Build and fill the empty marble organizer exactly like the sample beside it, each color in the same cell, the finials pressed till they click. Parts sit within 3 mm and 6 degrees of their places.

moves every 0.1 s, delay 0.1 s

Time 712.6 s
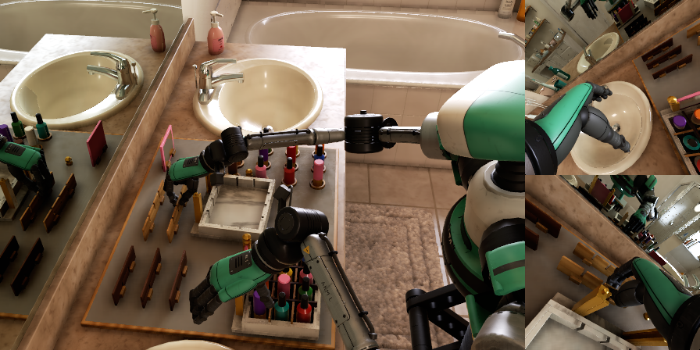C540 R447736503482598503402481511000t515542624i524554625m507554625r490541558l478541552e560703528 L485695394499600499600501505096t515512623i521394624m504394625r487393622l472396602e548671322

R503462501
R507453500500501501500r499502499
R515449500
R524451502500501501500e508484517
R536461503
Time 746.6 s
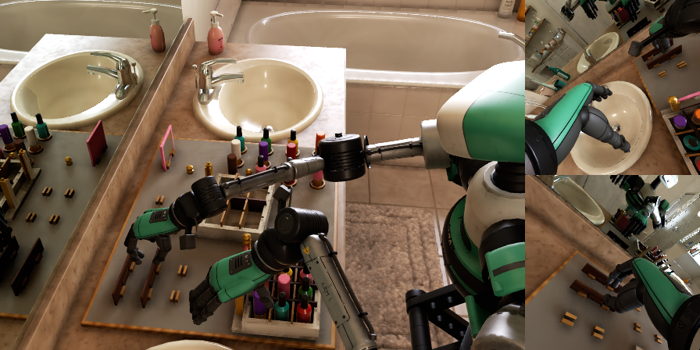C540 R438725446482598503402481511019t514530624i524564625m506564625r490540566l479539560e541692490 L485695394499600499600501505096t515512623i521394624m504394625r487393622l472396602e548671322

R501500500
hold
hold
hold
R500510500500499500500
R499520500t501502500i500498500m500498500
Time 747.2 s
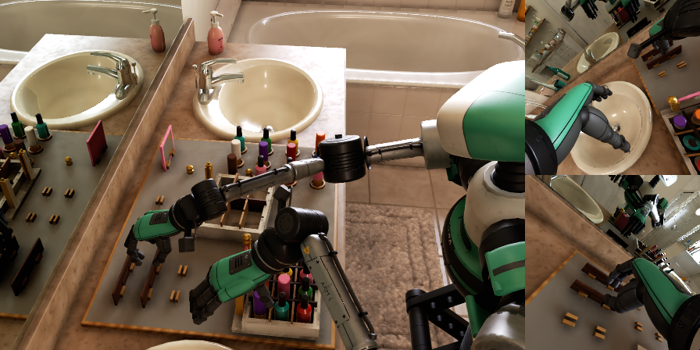C540 R438726446482598503402481512019t514530624i524564625m506564625r490540566l479539560e541692490 L485695394499600499600501505096t515512623i521394624m504394625r487393622l472396602e548671322

R499523500t501504500i500496500m500496500
R500518500m500496500
R500512500t500504500i500496500m500495500
R500508501t500503500i500496500m500496500e500500501
R500504500t500503500i500496500m500495500
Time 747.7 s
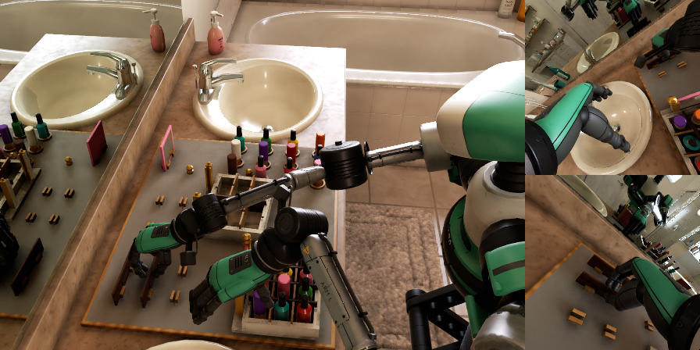C540 R437736446482598503402481511009t515535624i524560625m506559625r490540566l479539560e542696489 L485695394499600499600501505096t515512623i521394624m504394625r487393622l472396602e548671322

Rt500503500i500496500m500495500
R501500500t500504500i500496500m500495500
Ri500495500m500495500
Rt500499500i500495500m500500499
Rt501518493i498493497m499492495r500500499l500500499
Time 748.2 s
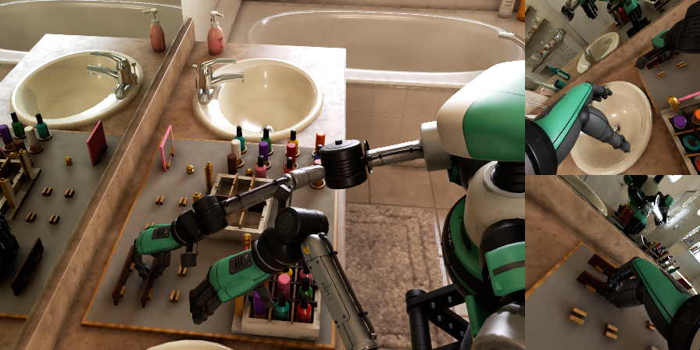C540 R437736446481598503402481511001t515537625i524554626m506553626r490540566l479539560e542696489 L485695394499600499600501505096t515512623i521394624m504394625r487393622l472396602e548671322

Rt504536481i496485492m499484490r500500497l500500497
Rt507547469i495479487m498478486l501500497
Rt508544471r500500497
Ri495478488r500500497l501501498
Rr500500497l500500498
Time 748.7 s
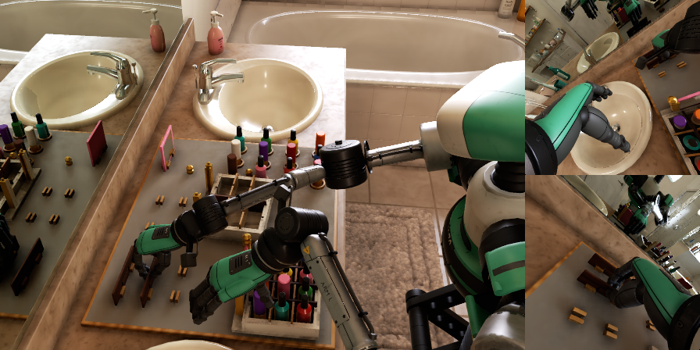C540 R437736446482598503402481511000t515541623i522553625m506553625r490540563l479539557e542696489 L485695394499600499600501505096t515512623i521394624m504394625r487393622l472396602e548671322

Rt507542472r500500497l500500498
Rm498477485r500500497l500500498
hold
R500498500m498477485r500501498l500501498
R500488500
R500475501500499500500
R502464502500494500500i495477487r499501499l500501499
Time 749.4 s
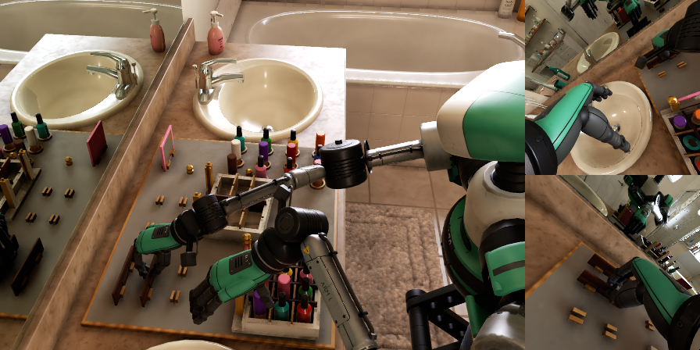C540 R437735446482598503402481511000t515541623i523553625m506553625r491541558l479541552e542695489 L485695394499600499600501505096t515512623i521394624m504394625r487393622l472396602e548671322

R504459505500488500500
R507458510500484500500
R511460515500482500500r500501499l500500499
R516467522500481500500
R520474528500480500500e510497540
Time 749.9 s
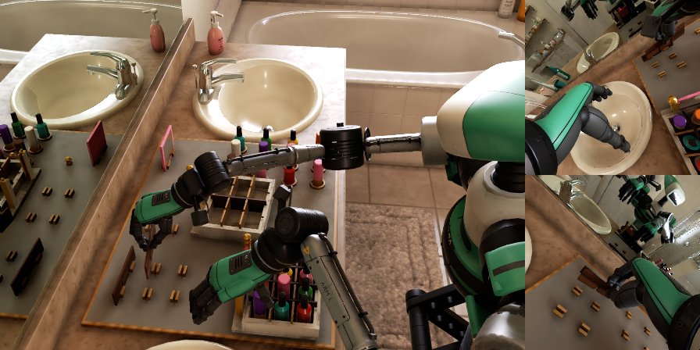C540 R440715450481598500402481490000t515541623i523553625m506553625r490542557l478542551e542690499 L485695394499600500600501505096t515512623i521394624m504394625r487393622l472396602e548671322

R523482533500480500500
R525489535500480499500
R526497536500480499500
R525499536499480499500
R525501537499480499500
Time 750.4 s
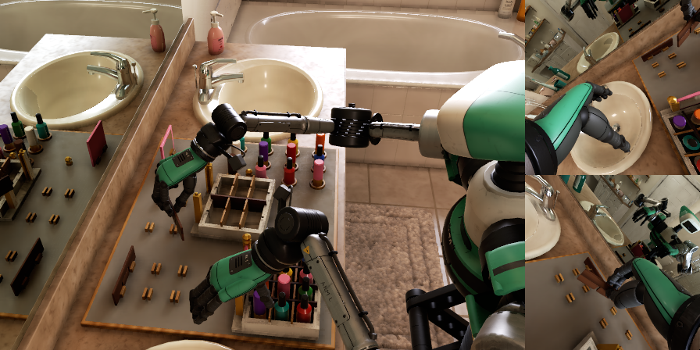C540 R452706466483598494412482456000t515541623i523553625m506553625r490542556l478542551e550692520 L485695394499600500600501505096t515512623i521394624m504394625r487393622l472396602e548671322

R526501537500481499500
R526501537500481499500
R526501537500480499500
R526501537500480499500
R525501537500480499500
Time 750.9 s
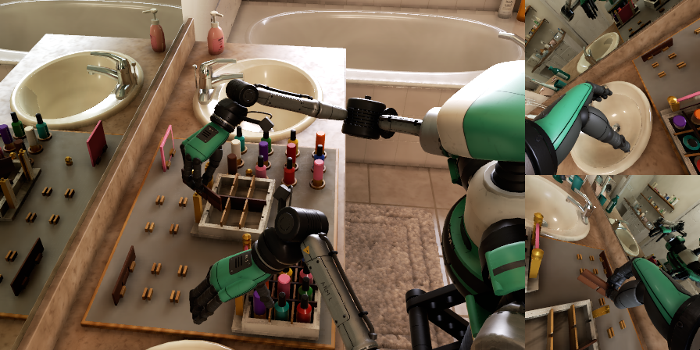C540 R465706485486598488433482428000t515541623i523553625m506553625r490542556l478542551e560695533 L485695394499600500600501505096t515512623i521394624m504394625r487393622l472396602e548671322

R525503537500480499500
R525504536500480499500e510496511
R525509535500481499500
R524515534500481499500
R519523528500481499500
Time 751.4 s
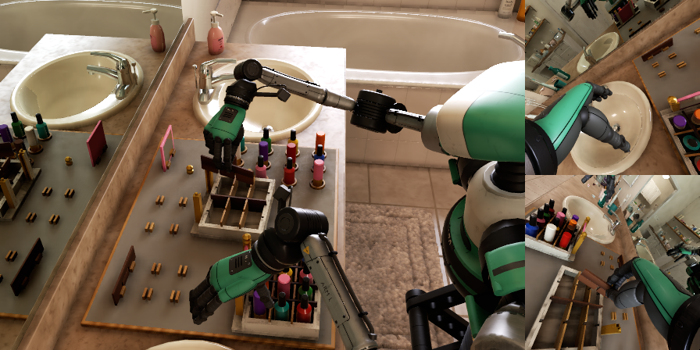C540 R479708503491598484462482409000t515541623i523553625m506553625r490542556l478542551e566694539 L485695394499600500600501505096t515512623i521394624m504394625r487393622l472396602e548671322

R514529521500483499500
R508529511500489498500
R503522504500495499500
R501513501
hold
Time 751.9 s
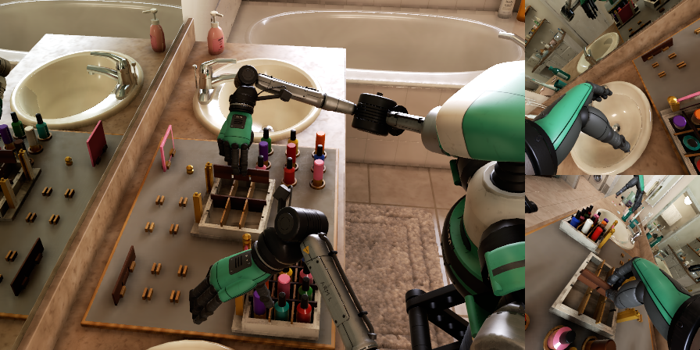C540 R485720512496598481485481403000t515541623i523553625m506553625r490542556l478542551e567697539 L485695394499600499600501505096t515512623i521394624m504394625r487393622l472396602e548671322

hold
hold
hold
R501501501500499500500t506541473r500501500
R501503501499498500500
R501505501499498500500
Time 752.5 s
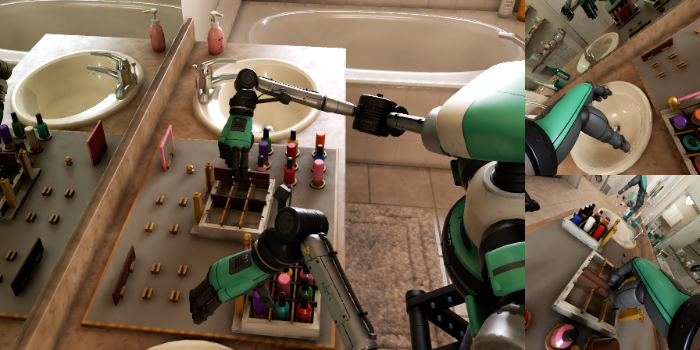C540 R485721513496598482486481403000t515541623i523553625m506553625r490543556l478542551e567697539 L485695394499600499600501505096t515512623i521394624m504394625r487393622l472396602e548671322

R500506500
R500506500
R500506500
R500505500
R500504500
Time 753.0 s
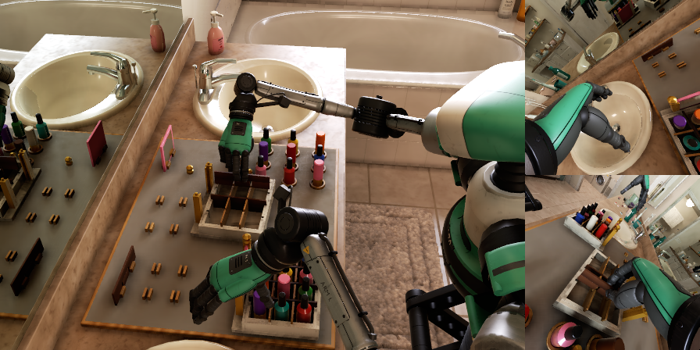C540 R485725513496598481487480403000t515541623i523553625m506553625r490543556l478542551e567698538 L485695394499600499600501505096t515512623i521394624m504394625r487393622l472396602e548671322

hold
hold
hold
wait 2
R501502500496500501500
R501505501493500502500
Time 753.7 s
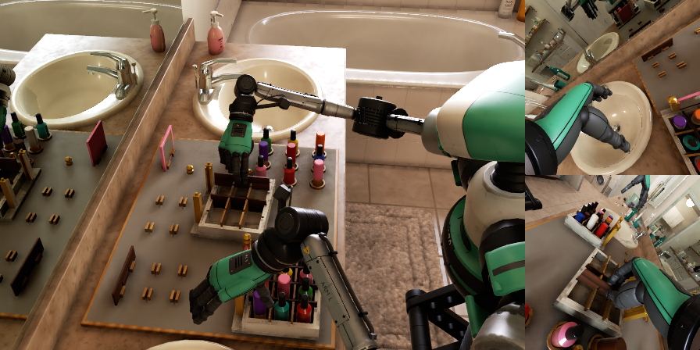C540 R485725513496598480487480403000t515541623i523553625m506553625r490543556l478542551e567698538 L485695394499600499600501505096t515512623i521394624m504394625r487393622l472396602e548671322

R501506501494500502500
R500505501
R500504500
R500504499
hold
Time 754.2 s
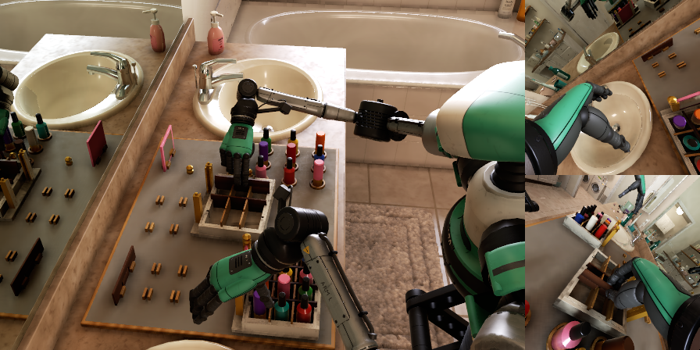C540 R485728513494596473487473405000t515541623i523553625m506553625r490543556l478542551e568701538 L485695394499600499600501505096t515512623i521394624m504394625r487393622l472396602e548671322

hold
hold
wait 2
R501502501
R501505501499499500500
R500509501
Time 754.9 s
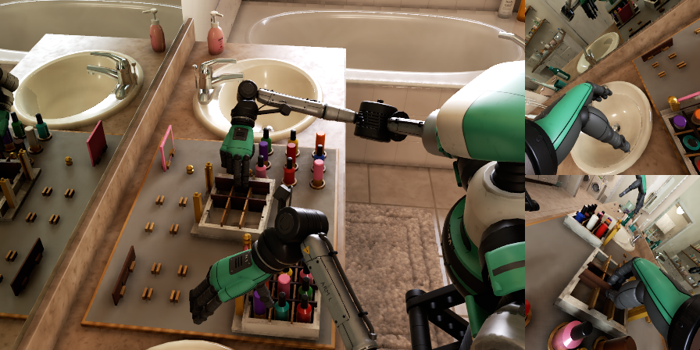C540 R485729513494596473488473405000t515541623i523553625m506553625r490543556l478542551e568701538 L485695394499600499600501505096t515512623i521394624m504394625r487393622l472396602e548671322

R500511501
R500509501
R500507501
hold
Rt506540474i494476486
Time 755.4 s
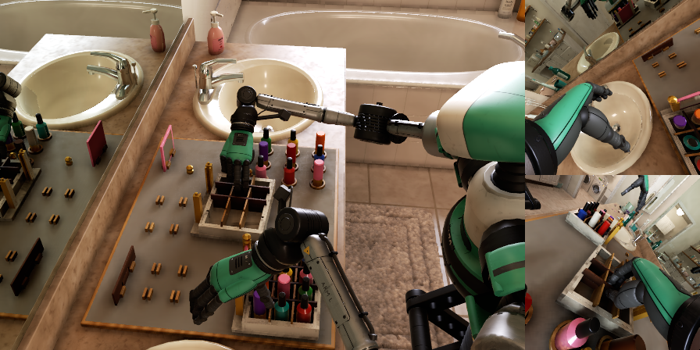C540 R485733513494596473488472405000t515541623i523553625m506553625r490543556l478542551e568702537 L485695394499600500600501505096t515512623i521394624m504394625r487393622l472396602e548671322

hold
hold
R501499501
R501496501
R501494501
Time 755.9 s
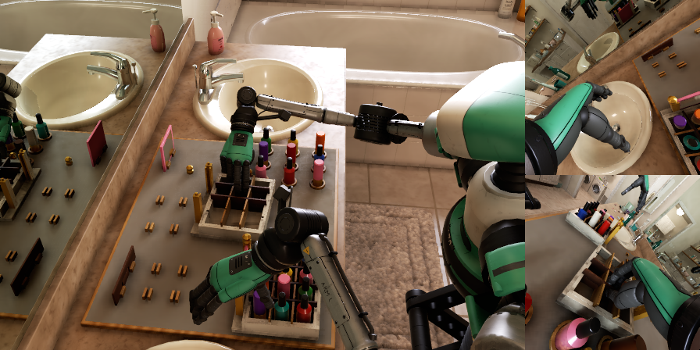C540 R485733513495596473488472405000t515541623i524553625m506553625r490543556l478542551e568702537 L485695394499600500600501505096t515512623i521394624m504394625r487393622l472396602e548671322

R501493501500500500500
R501494501
hold
hold
R500498501
hold
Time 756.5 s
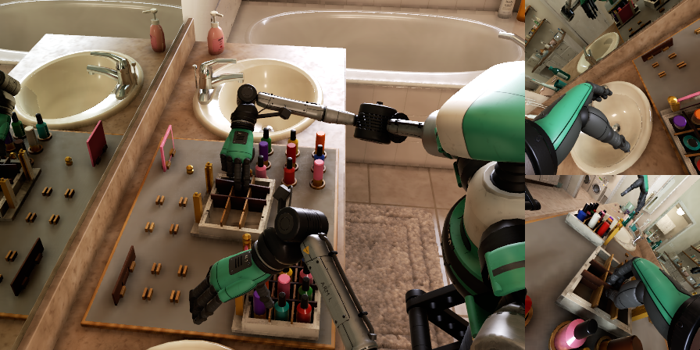C540 R485732513495596473488473405000t516541623i524553625m506553625r490543556l478542551e568702537 L485695394499600499600501505096t515512623i521394624m504394625r487393622l472396602e548671322

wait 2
R499501501498501498500
R499504501497501496500
R499505501
R499505501
hold
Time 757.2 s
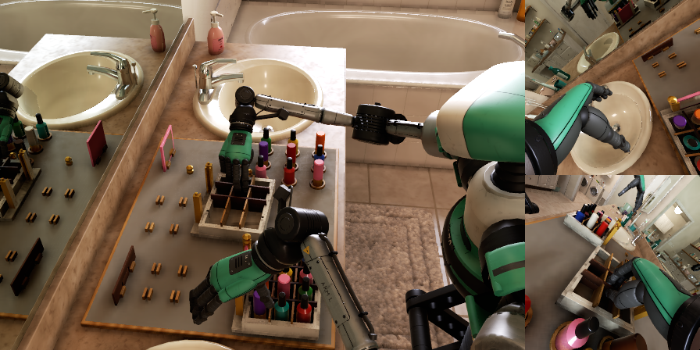C540 R485733513497596471486471405000t516541623i524553625m506553625r490543556l478542551e567702536 L485695394499600500600501505096t515512623i521394624m504394625r487393622l472396602e548671322

hold
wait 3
R501500500499501500500
R501498500499502500500
R501498500500502500500
R501498500500502500500
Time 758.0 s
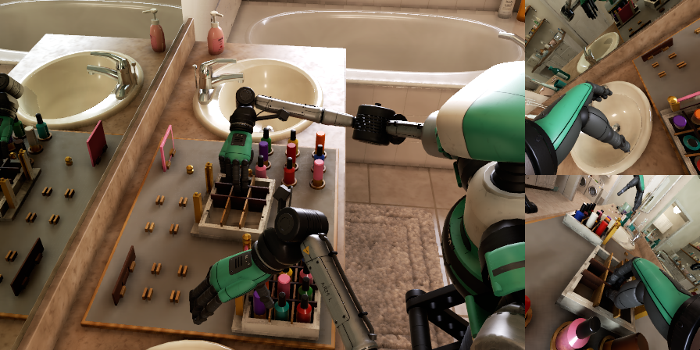C540 R485733513497595470485470406000t515541623i524553625m506553625r490543556l478542551e567702536 L485695394499600499600501505096t515512623i521394624m504394625r487393622l472396602e548671322

hold
hold
R500501501500498499500
R500503500500497499500
R500502500500498500500t505540475i493475485
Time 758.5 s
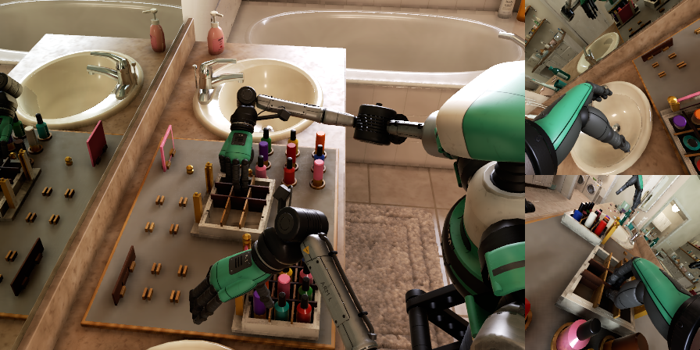C540 R485733513497595470484470406000t515541623i524553625m506553625r490543556l478542551e567702536 L485695394499600499600501505096t515512623i521394624m504394625r487393622l472396602e548671322

hold
hold
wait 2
Rt502522490i497487494m499488493
Rt500501500i500499500m500499500
Rt500499500i500501500m500501500
